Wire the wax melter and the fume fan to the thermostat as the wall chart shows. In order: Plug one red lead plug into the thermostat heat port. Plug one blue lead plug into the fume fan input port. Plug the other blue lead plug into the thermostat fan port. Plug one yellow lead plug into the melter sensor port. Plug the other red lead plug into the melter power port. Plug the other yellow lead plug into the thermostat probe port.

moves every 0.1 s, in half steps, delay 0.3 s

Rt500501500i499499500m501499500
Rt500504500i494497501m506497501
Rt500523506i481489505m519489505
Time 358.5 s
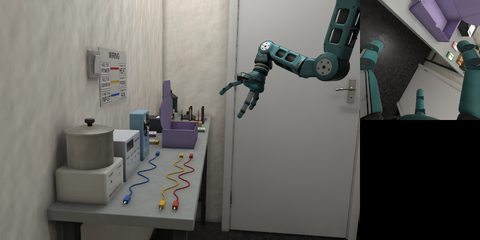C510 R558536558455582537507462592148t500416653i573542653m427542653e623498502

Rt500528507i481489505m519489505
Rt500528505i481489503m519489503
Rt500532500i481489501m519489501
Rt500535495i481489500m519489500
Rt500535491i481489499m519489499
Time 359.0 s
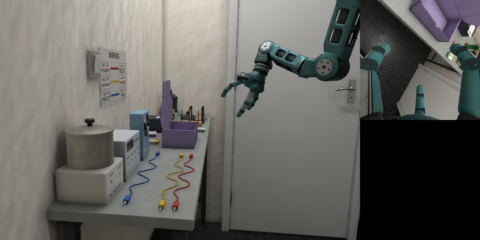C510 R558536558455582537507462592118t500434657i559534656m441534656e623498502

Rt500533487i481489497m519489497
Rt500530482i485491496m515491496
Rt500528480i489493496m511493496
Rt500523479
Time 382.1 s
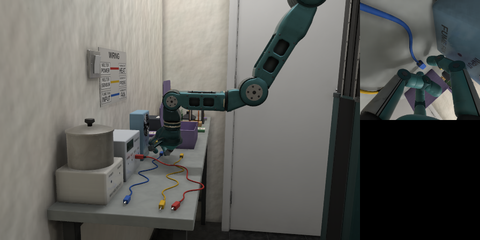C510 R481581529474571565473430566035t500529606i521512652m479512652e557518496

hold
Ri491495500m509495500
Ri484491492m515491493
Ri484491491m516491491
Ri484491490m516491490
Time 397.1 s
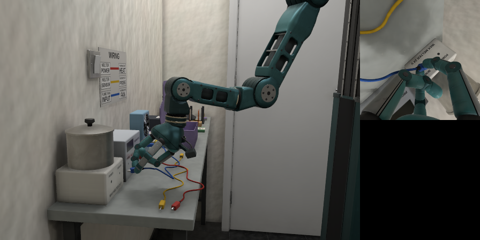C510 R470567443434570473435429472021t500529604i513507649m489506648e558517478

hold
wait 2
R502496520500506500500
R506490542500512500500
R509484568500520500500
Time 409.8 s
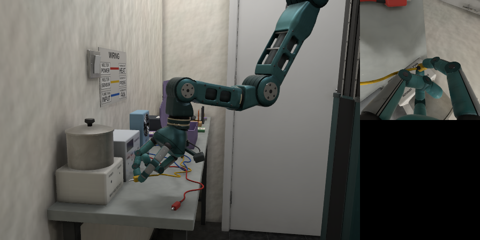C510 R474567427441570461441429462021t500529604i513507650m489506648e557516473

R495496529500534500500
R495494538500544500500
R494494544500554500500
R490492547500558500500
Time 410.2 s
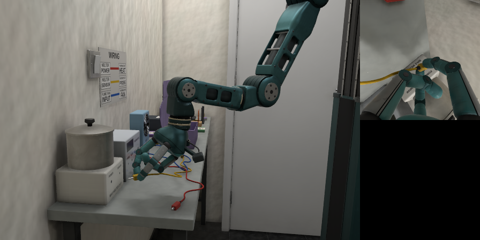C510 R473567430437570467438429468021t500529604i513507650m489506648e557516473

R490494545500554500500
R491494538500546500500
R493496530502536500500
R496498521502524500500
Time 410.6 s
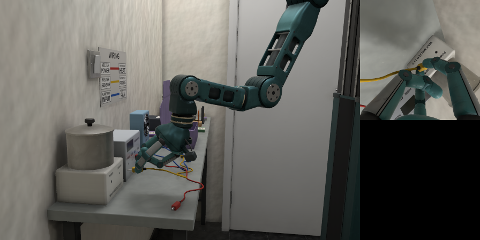C510 R471565441429570496430429497021t500529604i513507650m489506648e558517473

R498498511500512500500
hold
hold
R500500500
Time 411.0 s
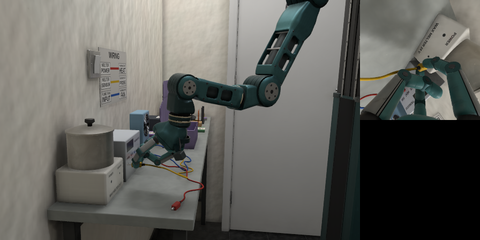C510 R470565446430570510430429510021t500529604i513507650m489506648e557516472

R498502500
R493514497500500502500
R486524492501498504500
R484530491501496504500
R484526491501496504500
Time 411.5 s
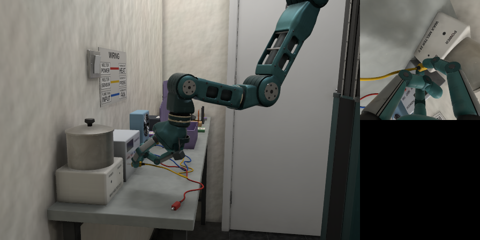C510 R470565446429570510431429510021t500529604i513507650m489506648e557516472

R489516496
R490506500
R490500502
R490500502
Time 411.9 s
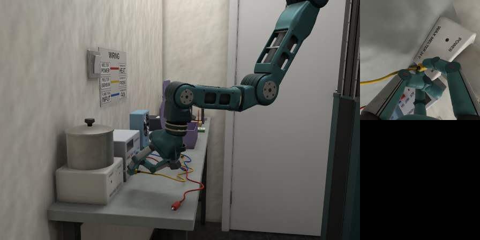C510 R467571444427568509432427508021t500529604i513507650m489506648e555514471

R490500502
R488500502
R486500503
R482498503
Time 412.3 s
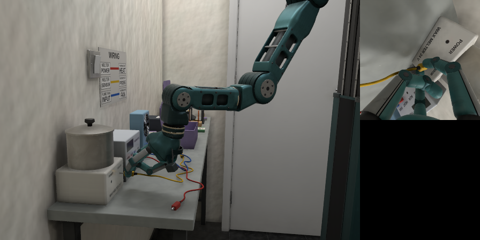C510 R465571444427568509432427508021t500529604i513507650m489506648e553514471

hold
hold
R490500502
hold
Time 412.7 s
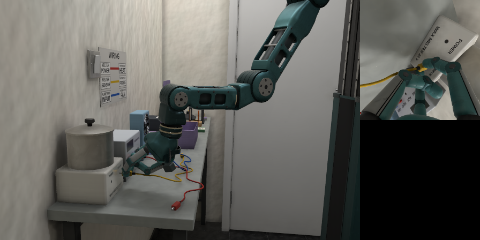C510 R463571445428568509432427508021t500529604i513507649m489506648e551512470

hold
R488500502
R484500503
R480500504
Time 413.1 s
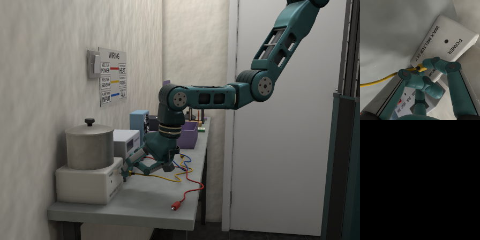C510 R463571445427568509432427508021t500529604i513507649m489506648e551512470

R478498504
R476498502
R474498503
R474500505t500500501
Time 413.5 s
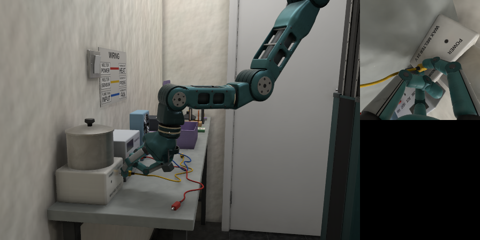C510 R463571445428568509432427508021t500529604i513507649m489506648e551512470

R476498504t500500502
R476498504
Rt500500502
hold
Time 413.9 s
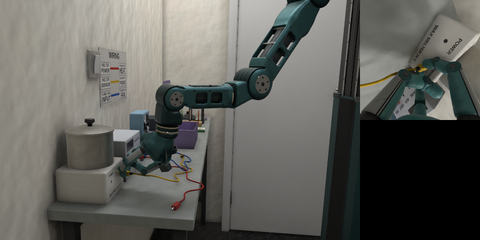C510 R461571445428569509432427508021t500529604i513507649m489506647e549511470

R478498504t500500499
R486498503
R494498501
R500498502
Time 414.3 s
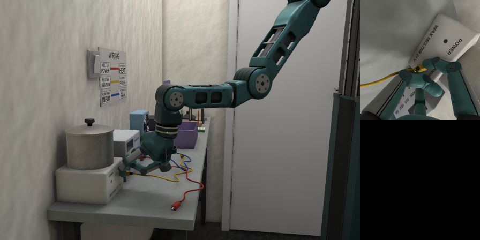C510 R461571445428569509432427507021t500529606i512507648m489506647e549510470

R502498502
R504498501
hold
Rt500500501
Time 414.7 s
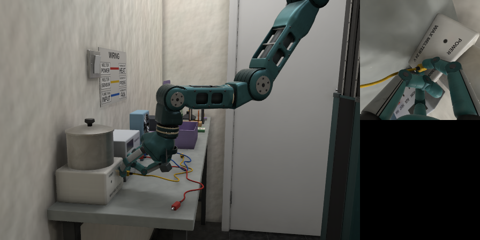C510 R462571445427568509432427508021t500529605i512507649m489506648e550512470

Rt500500502
hold
Rt500500498
R504500501i501500498m498501498
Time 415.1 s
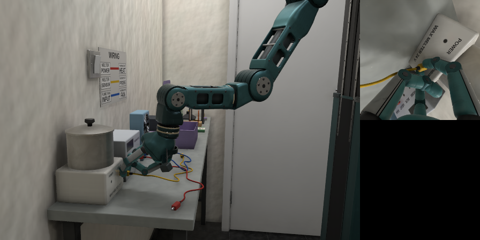C510 R462571445427568509432427508021t500529606i513507649m489507648e551512470

Ri508504499m492504499
hold
R502498502i508504498m492504498
Rt500500501i507504501m492504502
Rt500500502i503501503m496502504
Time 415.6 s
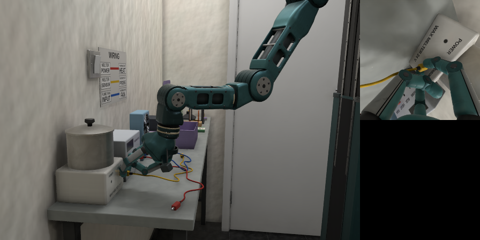C510 R462571445427568509432427508027t500529604i516509648m485509647e551512470

Rt500500502i498499503m501499503
Rt500500502i497498503m503498503
Ri498499502m502499502
hold
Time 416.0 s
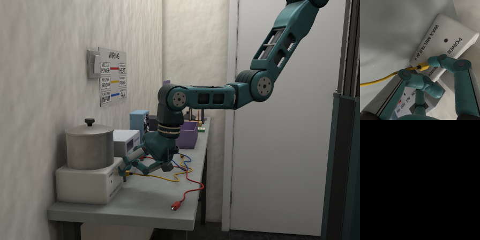C510 R462571445427568509432427508038t500529605i523513650m477513649e551512470

hold
R510484498m500500501
R524470496500498500500
R537472489500486500500
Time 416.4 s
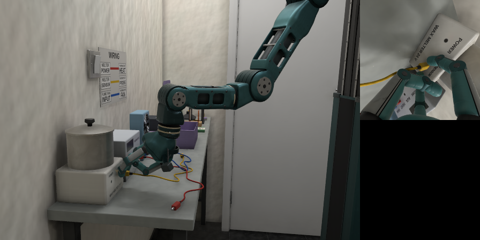C510 R462571445427568509432427508035t500529607i521512652m480512652e551512470

R543484482500472500500
R552498472500456498500
R557506465500446498500
R560512462502440500500
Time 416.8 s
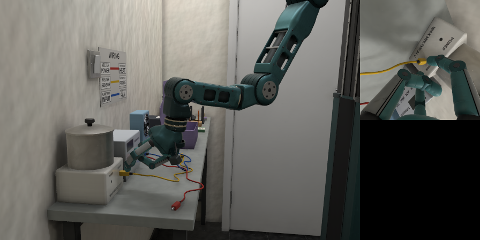C510 R469566443427568502432427501035t500529607i521512652m479512653e557516473

R562512460502438500500
R564514460500438498500
R562514462500438498500
R556522463500442498500
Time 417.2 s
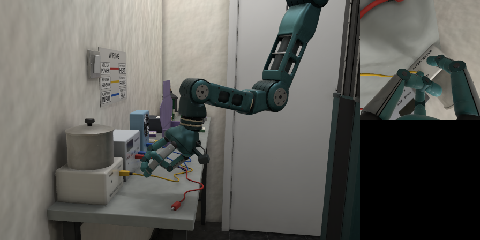C510 R481568434433569473436428473035t500529607i521512652m480512653e566521477

R549526467500448500500
R536526475500460500500
R523520483500474500500
R513510492502486498500
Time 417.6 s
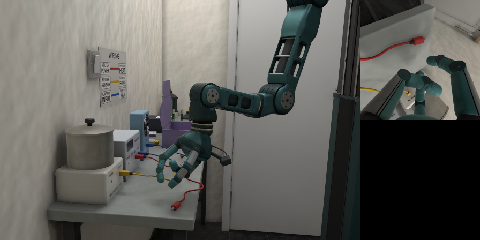C510 R494572425450570448452428450035t500529607i521512652m480512653e571523479

hold
R500500500500500500500
hold
R500500500
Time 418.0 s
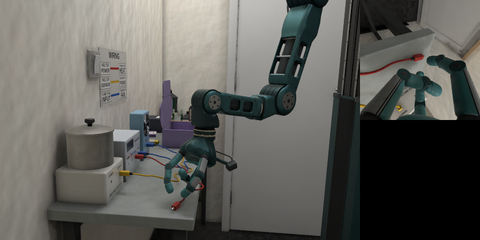C510 R497575423458570443458429443035t500529607i521512652m480512653e572523479

hold
R498508498
R497518496500502500500
R499524496
R499524496500502500500
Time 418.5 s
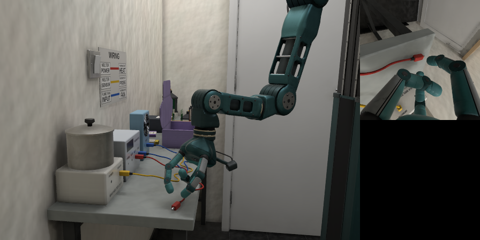C510 R497575423457570443458429444035t500529607i521512652m480512653e572523479

R499522496500504500500
R499518496
R500512498
hold
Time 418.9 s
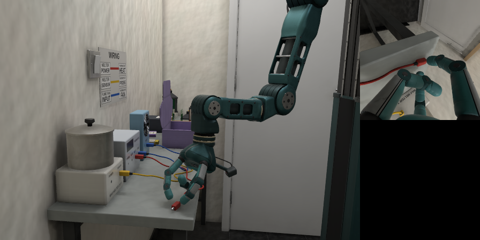C510 R497580422457570443457429444035t500529607i521512652m480512653e571523478

hold
hold
Ri491495501m508495500
Ri485491493m516491492
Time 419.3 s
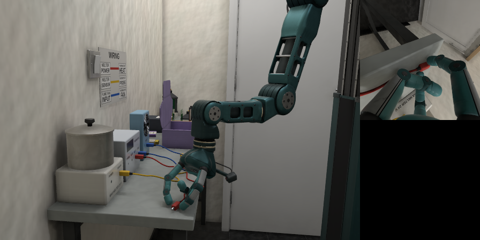C510 R497582422456570444457429445035t500529607i521512652m480512653e571523478

Ri484491492m516491492
Ri484491491m516491491
Ri484491490m515491490
hold
hold
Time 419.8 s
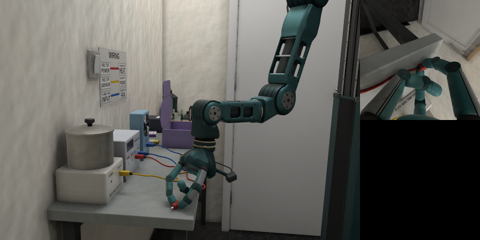C510 R497582422456570444457429445022t500529607i513507650m488507649e571523478

Rt500500498
Rt500500497
hold
hold
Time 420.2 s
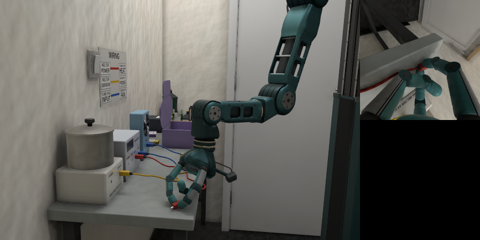C510 R497582422456570444457429445021t500529605i513507650m489506649e571523478

hold
R502484500
R504466499500504500500
R504456499500520500500
R504456501500534500500
R505458503500542500500
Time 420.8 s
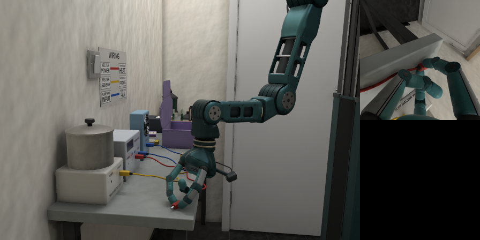C510 R497581422456570444457429445021t500529604i513507650m489506649e571523478

R502462502500542500500
R502472502500536500500
R500480500500526500500
R500490500
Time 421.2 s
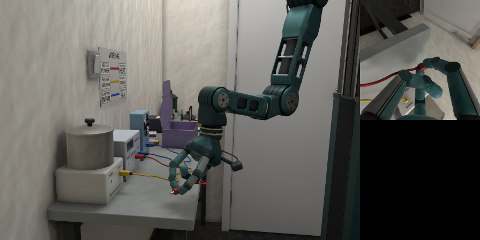C510 R498571423444570456445429457021t500529604i513507650m489506649e574524478

hold
hold
R485498505500510500500
R469498508500520500500
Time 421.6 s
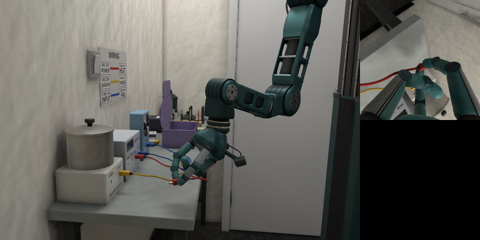C510 R498567423438570466439429466021t500529604i513507650m489506649e574523477

R449496510500530500500
R435496512500540500500
R419492515500548500500
R415492516500552500500
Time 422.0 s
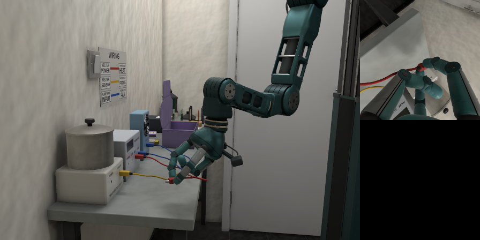C510 R494567424435570471436429472021t500529604i513507650m489506649e571522474

R419492515500548500500
R432494515500542500500
R449494511500532500500
R467496506500522500500
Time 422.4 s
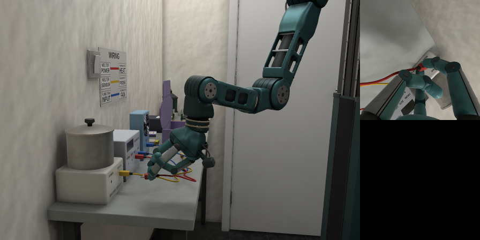C510 R477566428429570495430429495021t500529604i513507650m489506649e558515467

R482498503
R494498501
R500500502500500500500
hold
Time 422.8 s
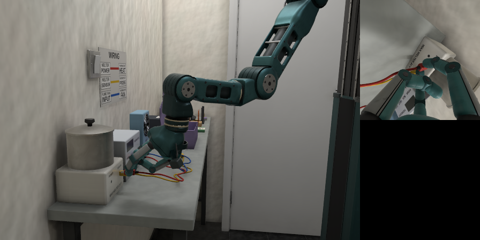C510 R467565430429570510430429510021t500529604i513507650m489506649e550509463

R502500500
R500502498
R495512495
R488524492500500502500
R486528490499500504500
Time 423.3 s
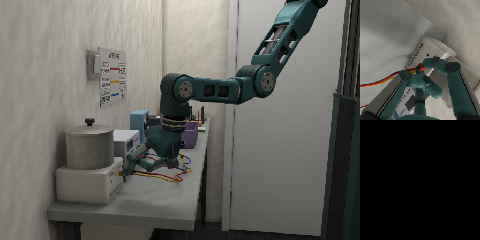C510 R467565431429570510431429510021t500529604i513507650m489506649e550509463

R486526490
R489516494
R489504498
R490500502
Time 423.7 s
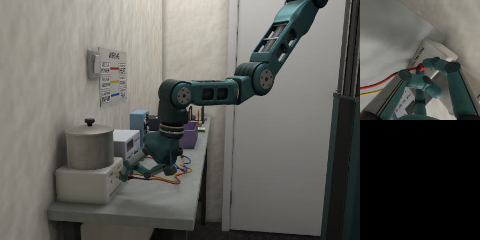C510 R465569429428569510432428510021t500529604i513507650m489506649e548507461

R490498502
R490500502
R488500502
R484500503
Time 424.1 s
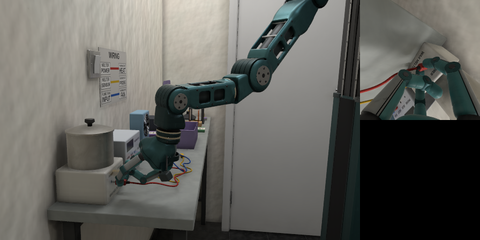C510 R462571429428569510432427510021t500529604i513507650m489506649e545504460

R484500503
R484498503
hold
R488500502
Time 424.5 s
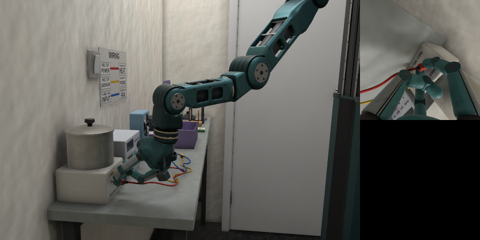C510 R461571429428569510432428510021t500529604i513507650m489506648e544502459

hold
hold
R486500503
R484500503
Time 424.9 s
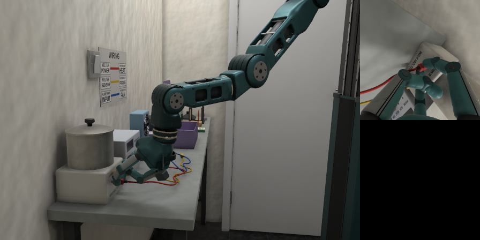C510 R461571429428569510432428510021t500529604i513507650m489506648e543502459

R480500504
R480500504500500502500
R478498504
R478500504t500500501
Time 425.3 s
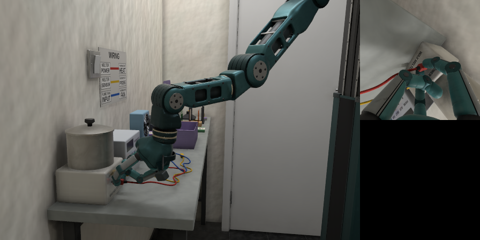C510 R461571429428569510431428510021t500529604i513507649m489506648e543501459

R480500504
R478498504t500500502
hold
hold
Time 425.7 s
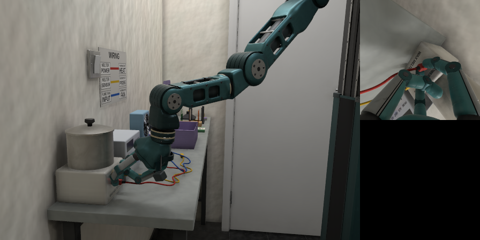C510 R460571429428569510432428509021t500529604i513507649m489506648e542500459

hold
R480498504
R488498502
R496498501
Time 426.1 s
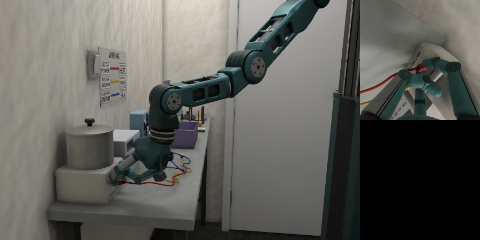C510 R459571429428569510432428509021t500529606i513507649m489506648e541499458

R502498502
R504498501
R506498501
R506498501
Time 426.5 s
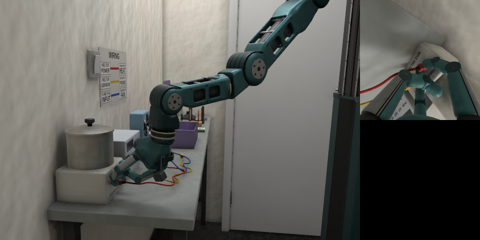C510 R460571429428569510432427510021t500530606i513507649m489506648e543501459

hold
hold
Ri501501498m498501498
Rt500500499i508504499m492504499
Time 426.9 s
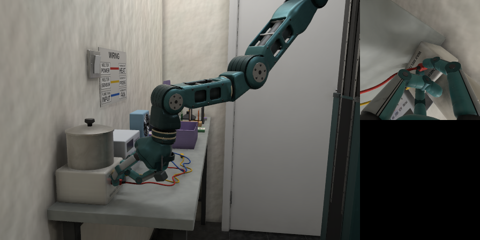C510 R460571429428568510432427510022t500530606i513507650m489506649e544502459

Rt500499498
Ri508504498m492504498
Rt500500499i506503501m492504501
Ri502501503m496502504
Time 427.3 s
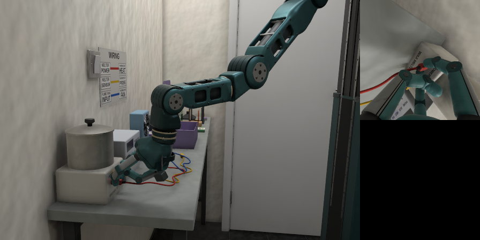C510 R460571429428569510432427510027t500529605i517510649m486508647e544502459

Rt500500501i498499503m501500503
Rt500500501i498499503m502499503
Rt500500502m502499502
hold
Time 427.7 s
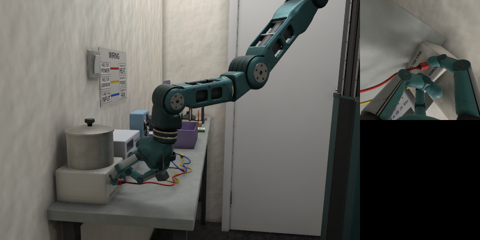C510 R461571429428569510432427510038t500529604i523513650m478513649e544503459

Ri499500500
hold
R502498500
R512484500
R523470502500502500500
R530468521500510500500
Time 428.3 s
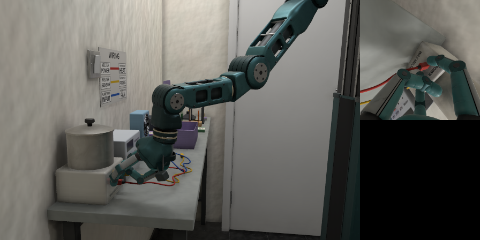C510 R461571429428569510432427510035t500529606i521512652m480512652e544503459

R533474547500522498500
R534484575500534498500
R536488595500544498500
R540492604500548498500
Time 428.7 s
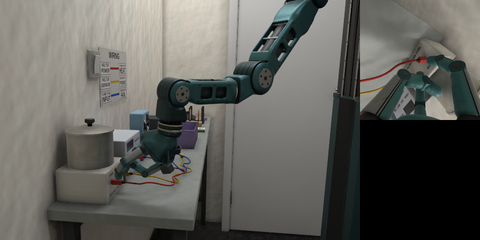C510 R465566430428569512432427512034t500529606i521512652m480512652e549507462

R540492606500548500500
R540492604500548500500
R538490605500548498500
R538490605500550498500
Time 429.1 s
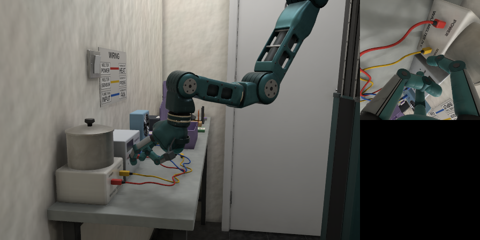C510 R474563451437570533438429534034t500529606i521512652m480512652e558516472

R538492605500550498500
R538492605500548498500
R536492605500546498500
R538498605500544498500
